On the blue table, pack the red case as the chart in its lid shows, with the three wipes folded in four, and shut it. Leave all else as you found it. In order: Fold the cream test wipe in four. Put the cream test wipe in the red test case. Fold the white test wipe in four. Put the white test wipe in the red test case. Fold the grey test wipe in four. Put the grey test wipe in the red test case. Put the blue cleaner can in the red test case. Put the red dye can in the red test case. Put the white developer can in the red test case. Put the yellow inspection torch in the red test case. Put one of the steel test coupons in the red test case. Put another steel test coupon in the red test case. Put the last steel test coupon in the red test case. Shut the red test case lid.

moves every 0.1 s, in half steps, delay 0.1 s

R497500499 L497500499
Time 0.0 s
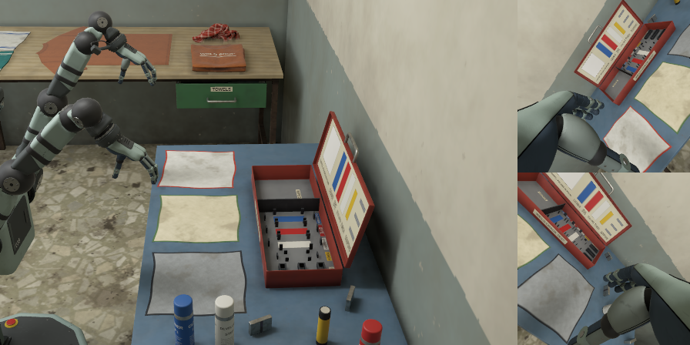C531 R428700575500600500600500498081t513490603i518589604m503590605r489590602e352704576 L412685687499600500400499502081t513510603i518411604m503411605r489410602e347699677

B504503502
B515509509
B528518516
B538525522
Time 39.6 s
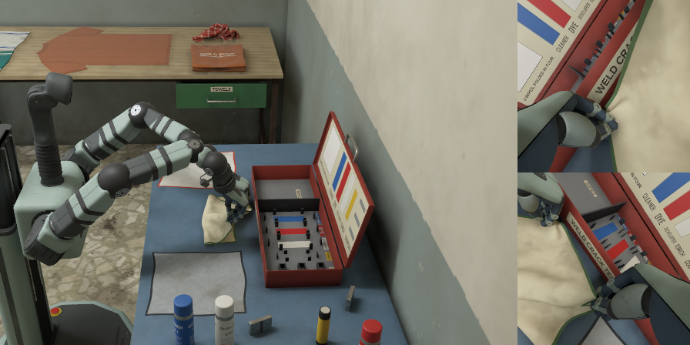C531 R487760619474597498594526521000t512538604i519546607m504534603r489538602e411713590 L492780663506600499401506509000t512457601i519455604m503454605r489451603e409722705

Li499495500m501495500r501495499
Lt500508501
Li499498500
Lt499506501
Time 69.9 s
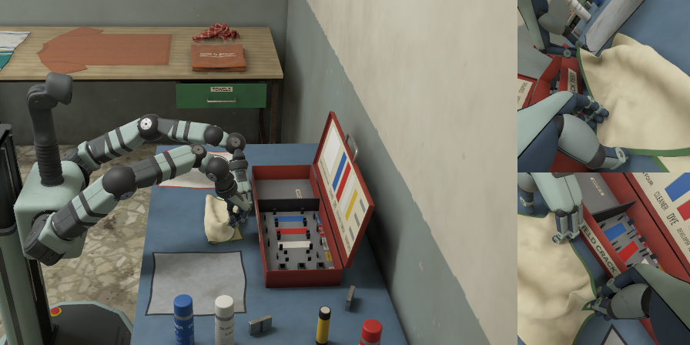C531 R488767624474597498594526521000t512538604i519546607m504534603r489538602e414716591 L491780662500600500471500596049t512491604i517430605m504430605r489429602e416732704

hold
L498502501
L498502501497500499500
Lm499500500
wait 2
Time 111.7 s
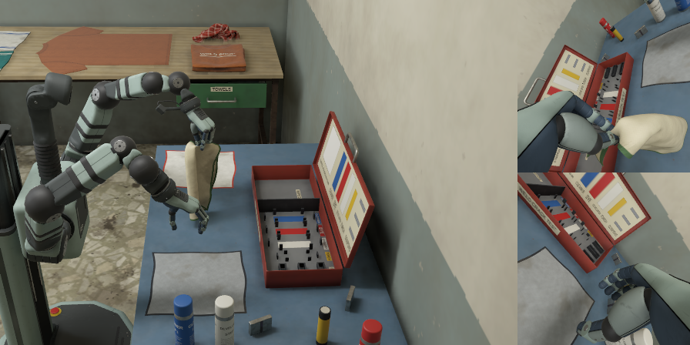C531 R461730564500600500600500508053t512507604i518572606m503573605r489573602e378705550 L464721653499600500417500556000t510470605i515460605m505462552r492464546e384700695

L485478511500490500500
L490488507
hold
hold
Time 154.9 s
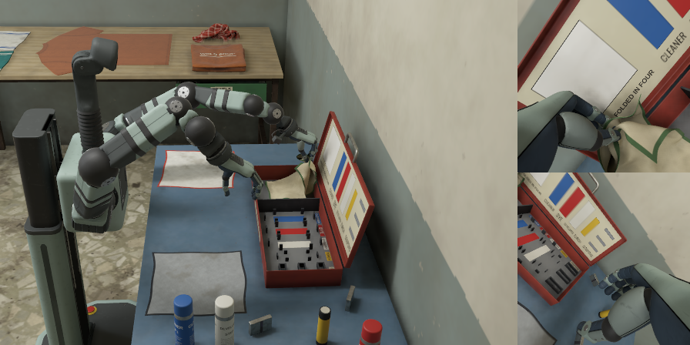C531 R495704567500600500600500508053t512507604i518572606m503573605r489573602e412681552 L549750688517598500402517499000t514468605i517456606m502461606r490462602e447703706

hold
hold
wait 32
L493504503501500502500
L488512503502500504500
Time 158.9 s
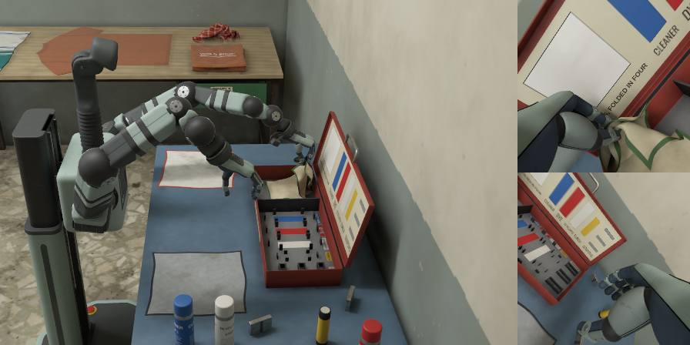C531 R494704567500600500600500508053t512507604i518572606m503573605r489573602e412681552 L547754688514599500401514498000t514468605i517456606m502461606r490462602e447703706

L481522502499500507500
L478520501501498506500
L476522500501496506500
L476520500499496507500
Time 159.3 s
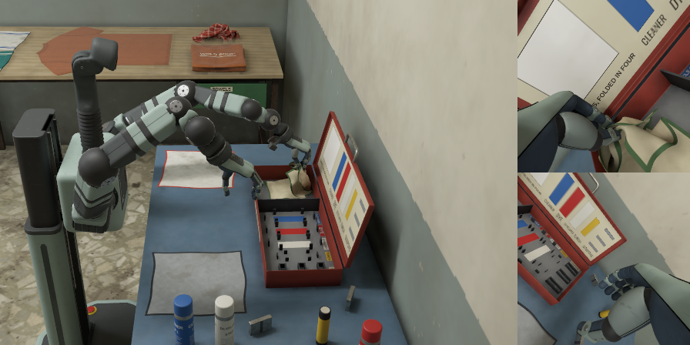C531 R495704567500600500600500508053t512507604i518572606m503573605r489573602e412681552 L543759688509600501400509497000t514468605i517456606m502461606r490462602e447703708

L477520502499496507500
L474520501501498506500
L474520501500498504500
L474520501498496505500
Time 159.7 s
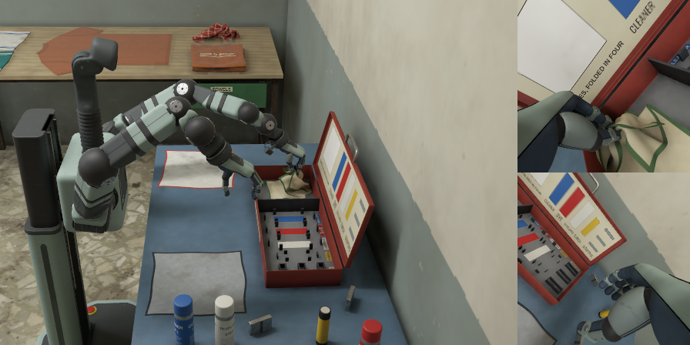C531 R495704567500600500600500508053t512507604i518572606m503573605r489573602e412681552 L537763688504600501400504495000t514468605i517456606m502461606r490462602e446702710

L474520501500496504500
L473520499500498504500
L476518500
L478514499e499506516
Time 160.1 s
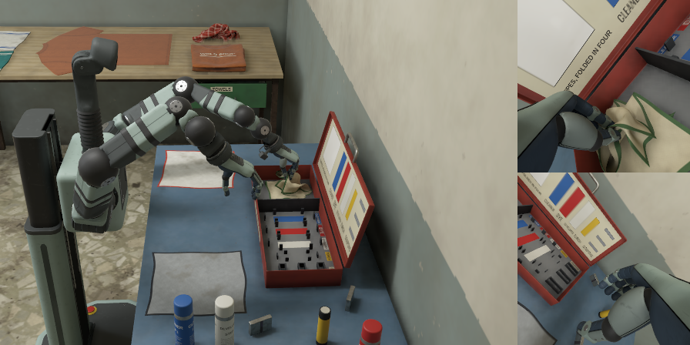C531 R494704567500600500600500508053t512507604i518572606m503573605r489573602e412681552 L532768688500600500400500492000t514468605i517456606m502461606r490462602e445701713

L478514499
L478514501
L480510500
L484508499
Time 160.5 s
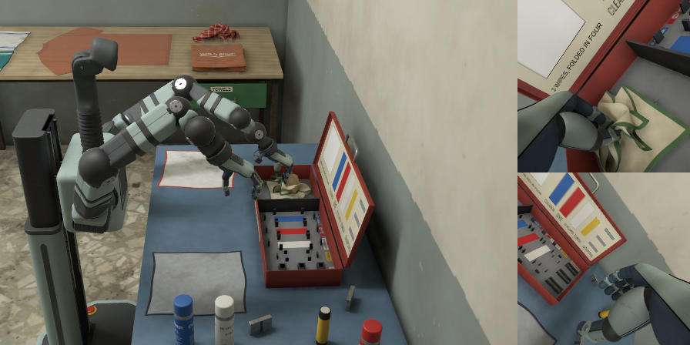C531 R494704567500600500600500508053t512507604i518572606m503573605r489573602e412681553 L527772688500600500400500492000t514468605i517456606m502461606r490462602e444701716

L489504501
hold
hold
hold
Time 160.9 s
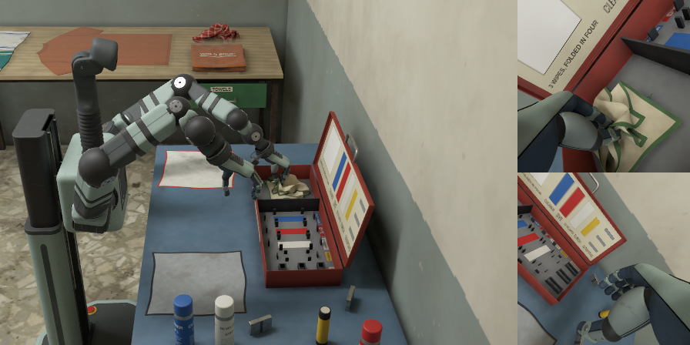C531 R494704567500600500600500508053t512507604i518572606m503573605r489573602e412681553 L525773688500600500400500492000t514468605i517456606m502461606r490462602e443701718

L500490500
L502480499
L504474498
L504472500
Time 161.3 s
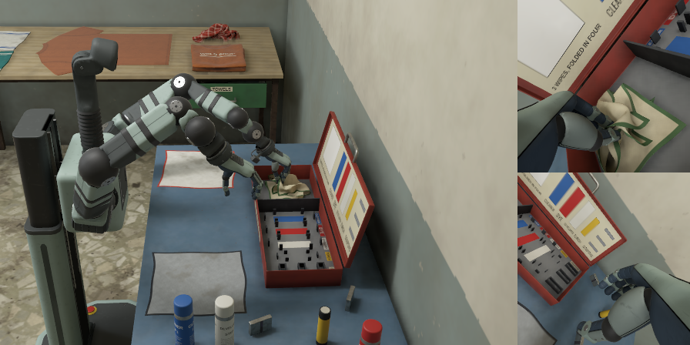C531 R495704567500600500600500508053t512507604i518572606m503573605r489573602e412681553 L526770687500600500400500492000t514468605i517456606m502461606r490462602e443700717

L503472501
L503472501
L502470499
L500468500
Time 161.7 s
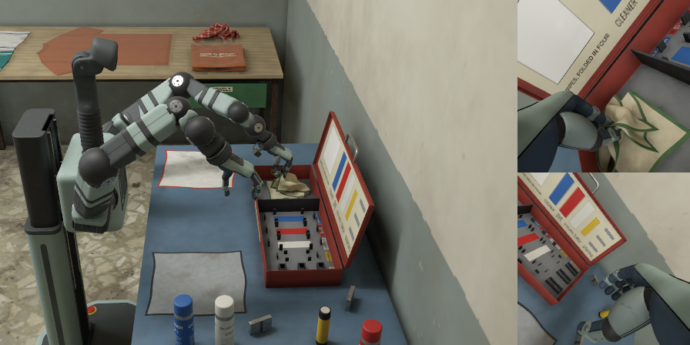C531 R494704567500600500600500508053t512507604i518572606m503573605r489573602e412681553 L527764687500600500400500492000t514468605i517456606m502461606r490462602e442698715

L500466500
L499464498
L497462499
L496460500
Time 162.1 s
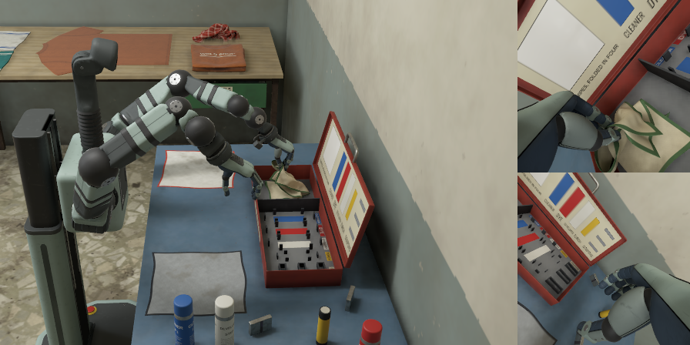C531 R494704567500600500600500508053t512507604i518572606m503573605r489573602e412681553 L528757687500600500400500492000t514468605i517456606m502461606r490462602e441696713

L493456499
L490452498
L490450498
L488450497
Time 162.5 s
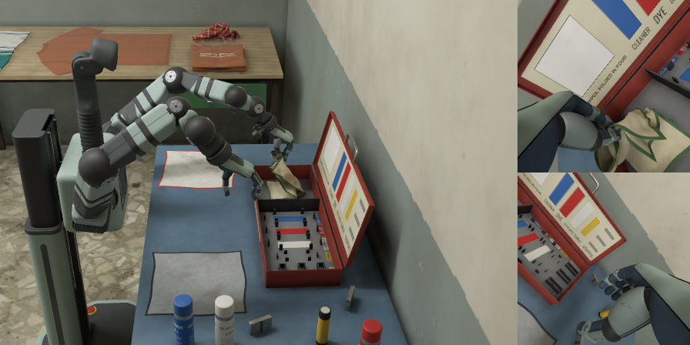C531 R494704567500600500600500508053t512507604i518572606m503573605r489573602e412681553 L527747686500600500400500492000t514468605i517456606m502461606r490462602e438692711

L485452496
L483458497
L481466498
L481474498
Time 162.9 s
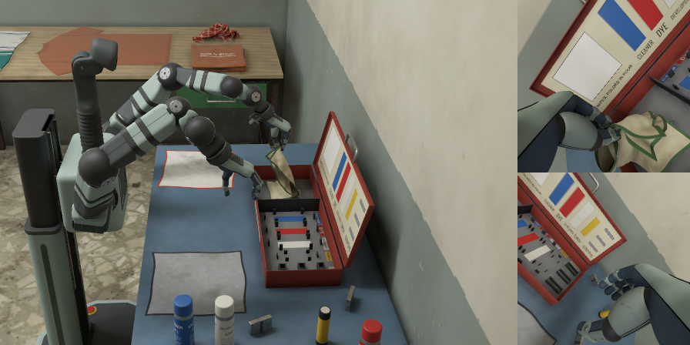C531 R494704567500600500600500508053t512507604i518572606m503573605r489573602e412681553 L524737685500600500400500492000t514468605i517456606m502461606r490462602e435688708

L479484497500498500500
L475494494
L468498493500498500500
L461500492500498500500e487492519
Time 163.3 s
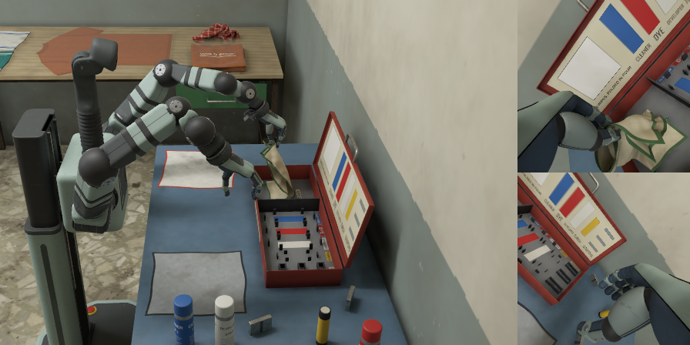C531 R495705567500600500600500508053t512507604i518572606m503573605r489573602e412681553 L519734684500600500400500491000t514468605i517456606m502461606r490462602e432685709

L454500491500496500500
L449500490
L451498490500498500500
L453498489500496500500
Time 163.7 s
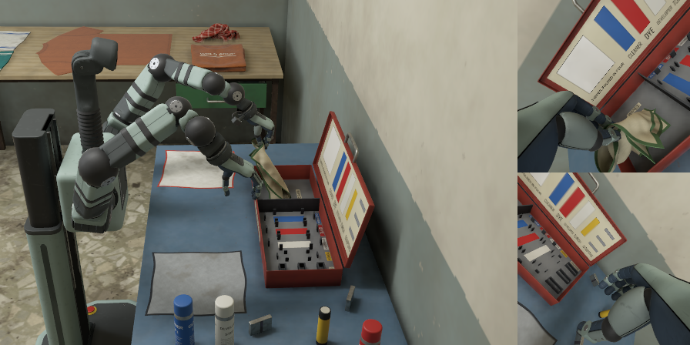C531 R494704567500600500600500508053t512507604i518572606m503573605r489573602e412681552 L509735681500600500401500489000t514468605i517456606m502461606r490462602e427682713

L456500490498496501500
L460500490499496503500
L463502491499496503500
L466508489499496503500
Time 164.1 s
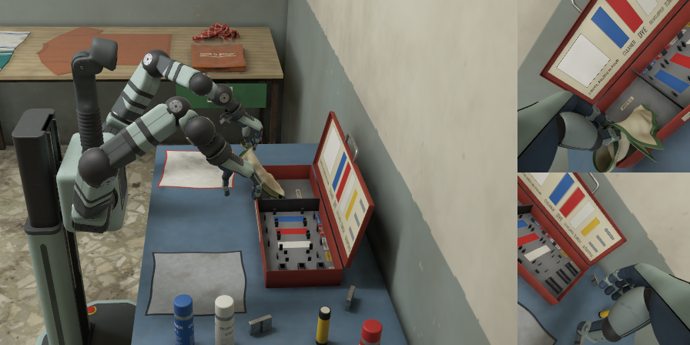C531 R494704567500600500600500508053t512507604i518572606m503573605r489573602e412681552 L500735679499600500401499486000t514468605i517456606m502461606r490462602e422680715

L467510491500494504500
L470514492500494504500
L472518491500496504500
L472520491499496503500
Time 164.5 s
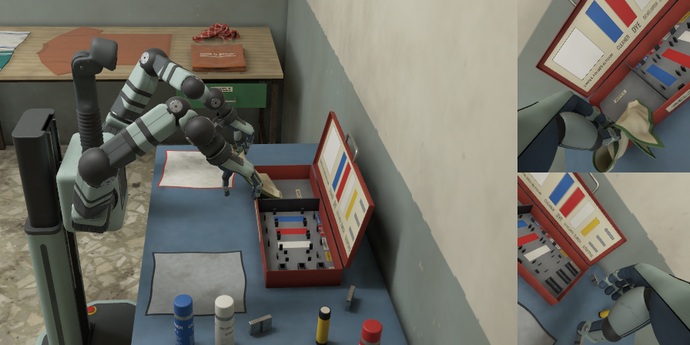C531 R494704567500600500600500508053t512507604i518572606m503573605r489573602e412681552 L494738676497600500402497482000t514468605i517456606m502461606r490462602e421679715

L472520491499496503500
L474520492499496503500
L477522493499496503500
L479524492500496504500
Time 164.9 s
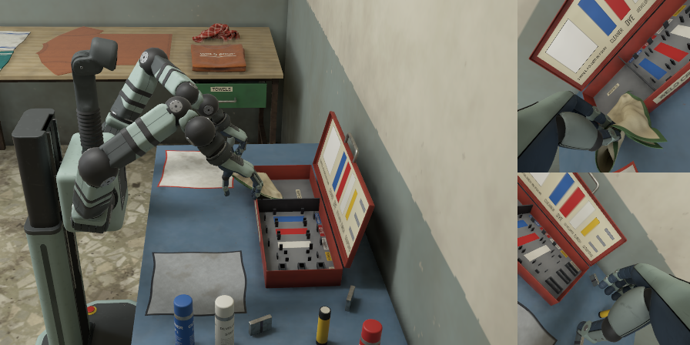C531 R494704567500600500600500508053t512507604i518572606m503573605r489573602e412681552 L488742674495600499402495479000t514468605i517456606m502461606r490462602e420679716

L479522492500496504500
L481522493499496503500
L482520495
L484518494499498503500
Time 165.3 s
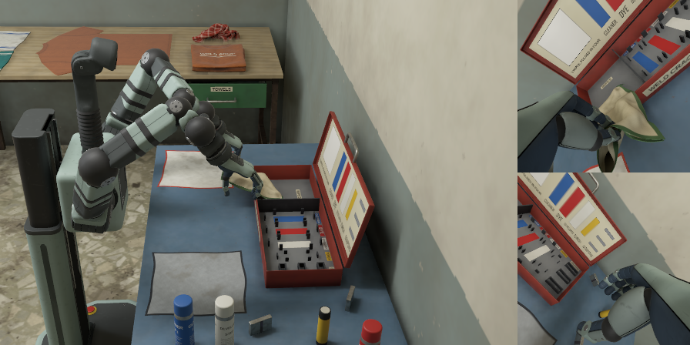C531 R494705567500600500600500508053t512507604i518572606m503573605r489573602e412681552 L484748672492600499403492476000t514468605i517456606m502461606r490462602e421679715

L489510496
L496502500
Le506506504
hold
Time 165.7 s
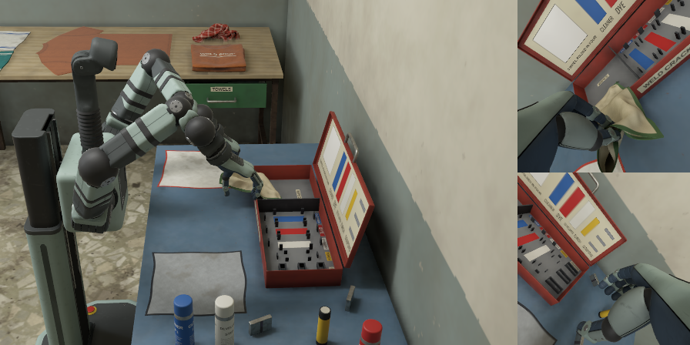C531 R494705567500600500600500508053t512507604i518572606m503573605r489573602e412681552 L483750671491600498404491475000t514468605i517456606m502461606r490462602e422679714

hold
hold
B499500500
B492498500
B478493500
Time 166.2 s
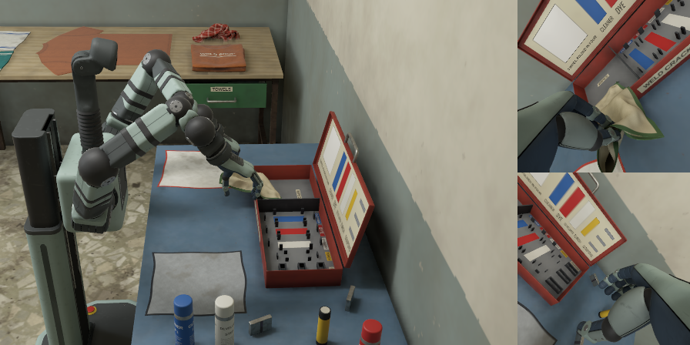C531 R494705567500600500600500508053t512507604i518572606m503573605r489573602e412681553 L483750671491600498404491475000t514468605i517456606m502461606r490462602e422680715

B463489500
B453487500
B450485500
B452486501
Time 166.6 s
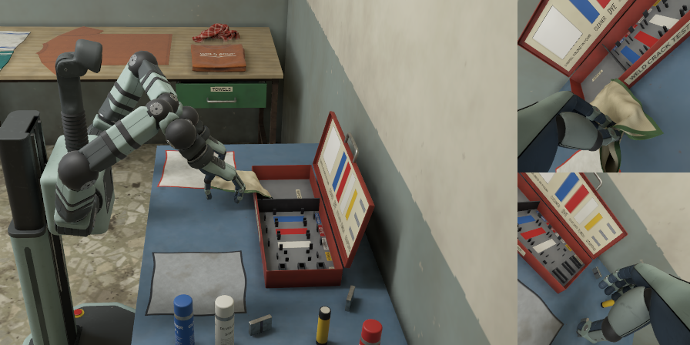C531 R480704562500600500600500508053t512507604i518572606m503573605r489573602e397681547 L468749666491600498404491475000t514468605i517456606m502461606r490462602e408680710

B459488501
B471492500
B487496500
hold
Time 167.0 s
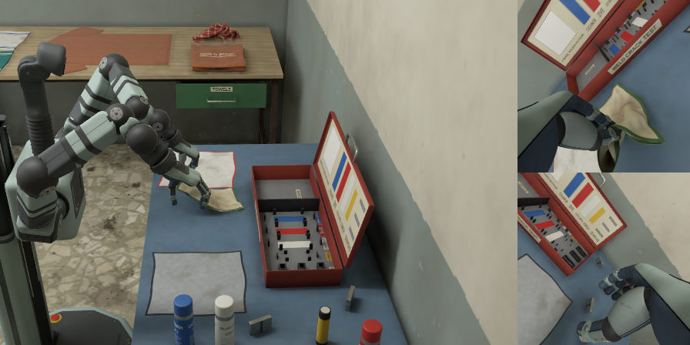C531 R462704555500600500600500508053t512507604i518572606m503573605r489573602e381681541 L450749659491600498404491475000t514468605i517455606m502461606r490462602e391680703

hold
hold
hold
hold
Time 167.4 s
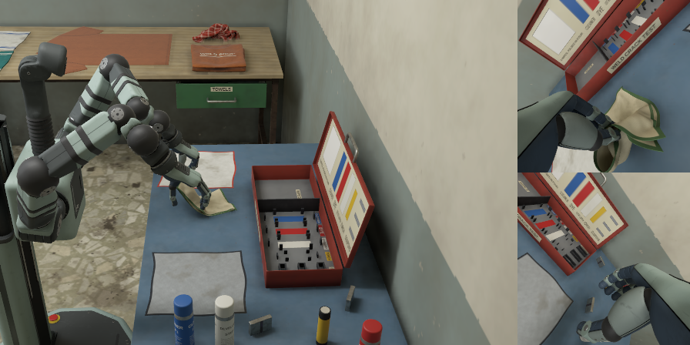C531 R464705555499600500600501508053t512507604i518572606m503573605r489573602e381681541 L451750660491600498404490475000t514468605i517455606m502461606r490462602e390680703

hold
hold
hold
hold
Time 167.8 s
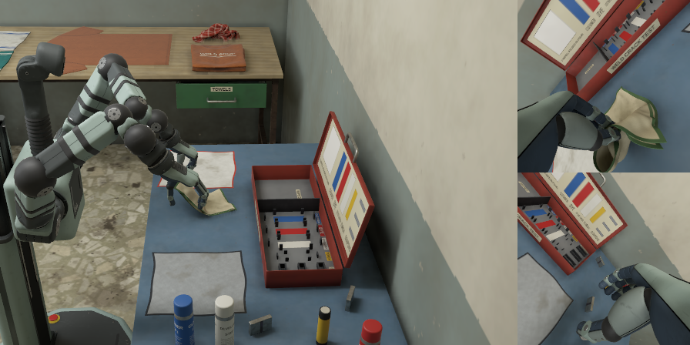C531 R462704555500600500600500508053t512507604i518572606m503573605r489573602e380681540 L450749659491600498404491475000t514468605i517455606m502461606r490462602e390680703

hold
hold
hold
L503492507
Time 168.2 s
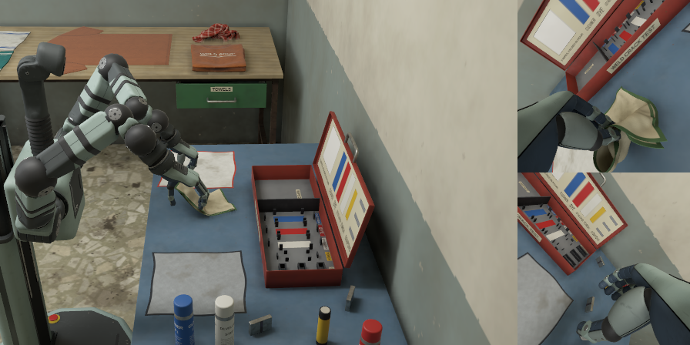C531 R462704555500600500600500508053t512507604i518572606m503573605r489573602e380681540 L450749659491600498404491475000t514468605i517455606m502461606r490462602e390680703

L510484511499502498500
L512478512499504498500
L513476514501504497500
L514474516501504497500
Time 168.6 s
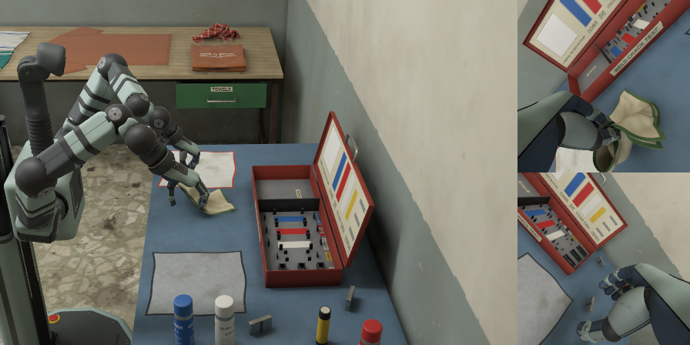C531 R463705555500600500600500508053t512507604i518572606m503573605r489573602e380681540 L453747661492600498403491477000t514468605i517455606m502461606r490462602e389680704

L516472515499504498500
L516470515499506498500
L516470517501506497500
L516468517501504497500
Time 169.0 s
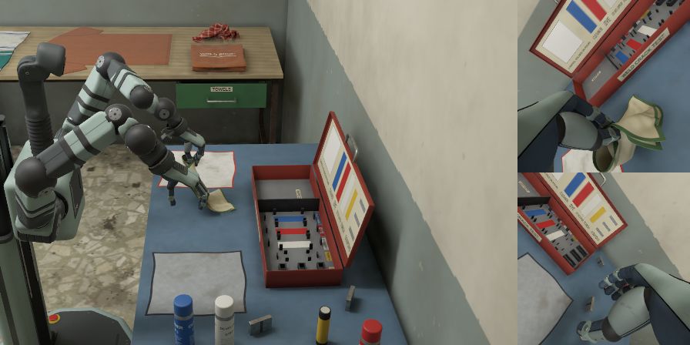C531 R462705555500600500600500508053t512507604i518572606m503573605r489573602e380681540 L456741664493600498402493480000t514468605i517455606m502461606r490462602e388679705

L515466517500504496500
L515466517500506496500
L515466517501508497500
L515466517501510497500
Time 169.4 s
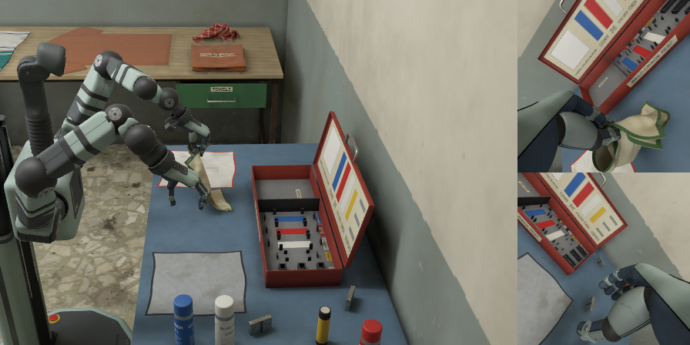C531 R462705555500600500600500508053t512507604i518572606m503573605r489573602e380681540 L461734667495600499401495484000t514468605i517455606m502461606r490462602e386678706

L513466518500510496500
L512468516498508496500
L511470515498508496500
L509472514501508497500
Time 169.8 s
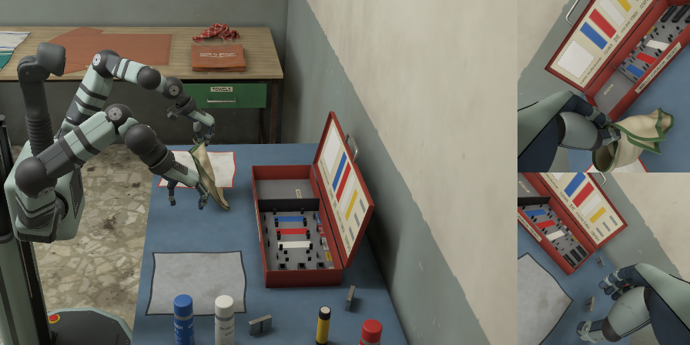C531 R462704555500600500600500508053t512507604i518572606m503573605r489573602e380681540 L464727671498600499400497491000t514468605i517455606m502461606r490462602e384678707

L509474514501506497500
L508476512501506497500
L505478511501504497500
L501486506499502498500
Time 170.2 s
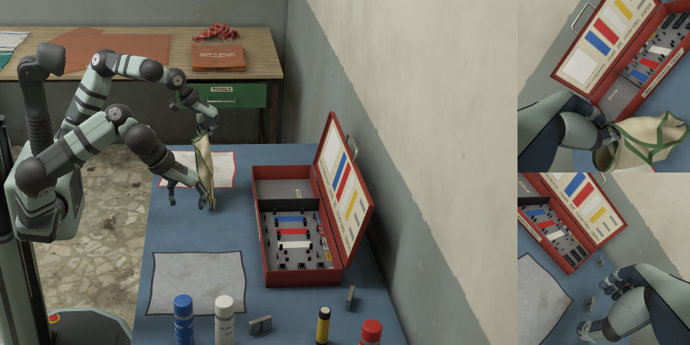C531 R462704555500600500600500508053t512507604i518572606m503573605r489573602e380681540 L467721674499600500400499496000t515468605i517455606m502461606r490462602e384678707

hold
hold
hold
hold
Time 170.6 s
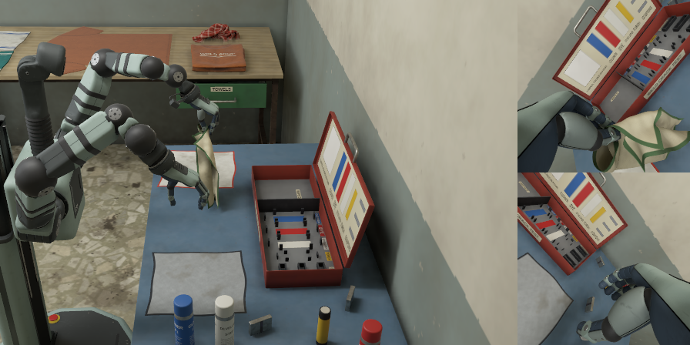C531 R462704555500600500600500508053t512507604i518572606m503573605r489573602e380681540 L467719674500600500400500497000t515468605i517455606m502461606r490462602e383677707

hold
hold
B501500500
B507502500
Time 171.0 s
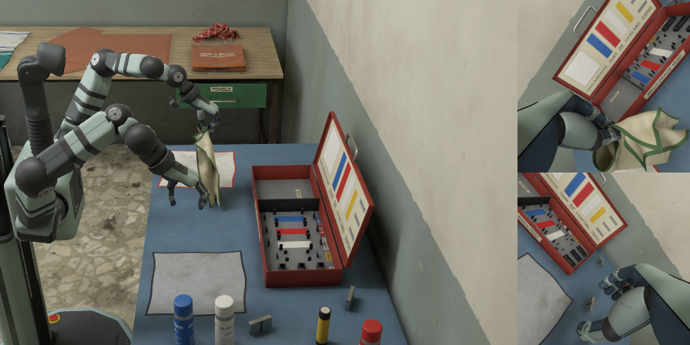C531 R462704555500600500600500508053t512507604i518572606m503573605r489573602e380681540 L467719674500600500400500497000t515468605i517455606m502461606r490462602e383677707

B519505500
B531509500
B541511500
B546512500
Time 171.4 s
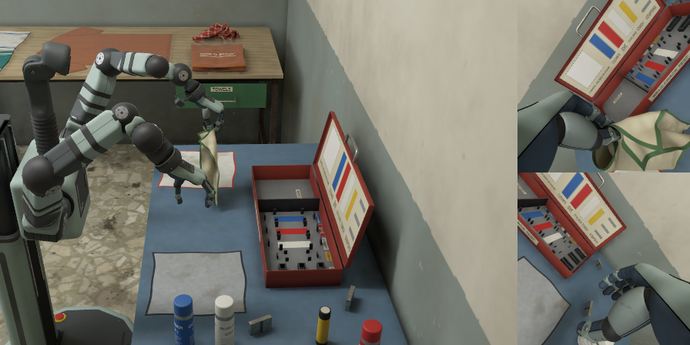C531 R469704557500600500600500508053t512507604i518572606m503573605r489573602e388681543 L473719676501600500400501497000t514468605i517455606m502461606r490462602e391677709

B547513500
B544512499
B536510499
B526507500
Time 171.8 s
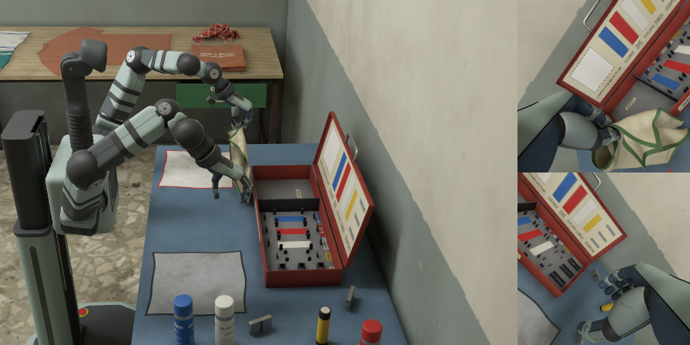C531 R490705565499600500600501508053t512507604i518572606m503573605r489573602e407681550 L495720684500600499400500497000t514468605i517455606m502461606r490462602e411677716

B514504500
hold
hold
hold
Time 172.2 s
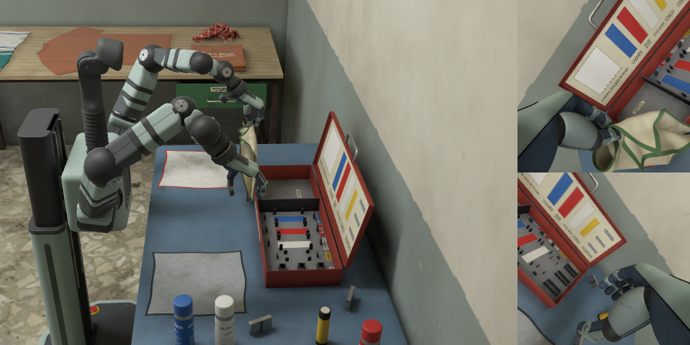C531 R497705567500600500600500508053t512507604i518572606m503573605r489573602e414681553 L502719687500600499400500497000t514468605i517455606m502461606r490462602e417677719

hold
hold
hold
hold
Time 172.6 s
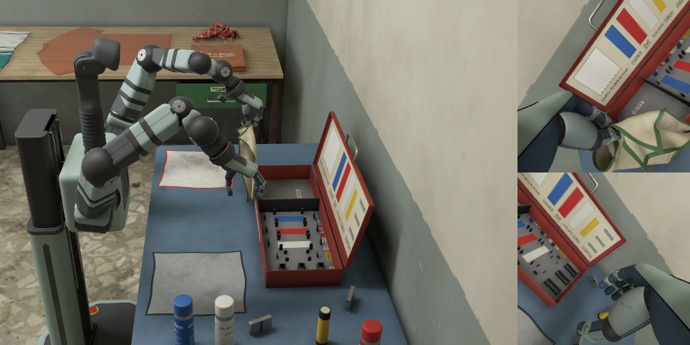C531 R497705567500600500600500508053t512507604i518572606m503573605r489573602e414681553 L502719686500600500400500497000t514468605i517455606m502461606r490462602e418677719

hold
hold
hold
hold
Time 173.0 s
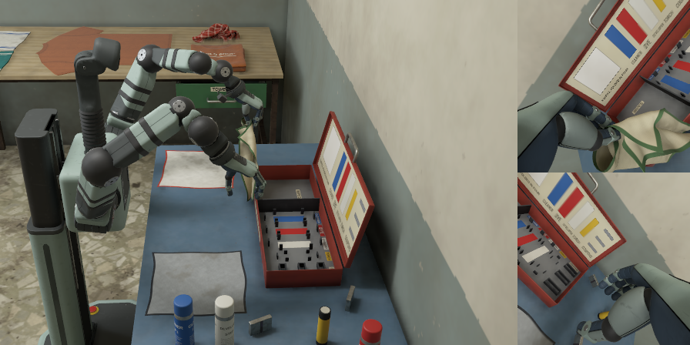C531 R496704567500600500600500508053t512507604i518572606m503573605r489573602e414681553 L501719686500600500400500497000t514468605i517455606m502461606r490462602e418677719

hold
hold
hold
hold
